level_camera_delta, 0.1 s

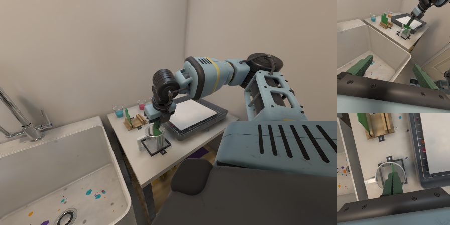R -50 302 385, -20 94 27, 81 0 59, 2. L -308 241 4, 34 50 80, 92 -1 -39, 110. Base. Head -58 32. Camera 405, 0 52 85, 100 0 0

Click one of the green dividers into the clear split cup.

R500508500500500500498 E501500
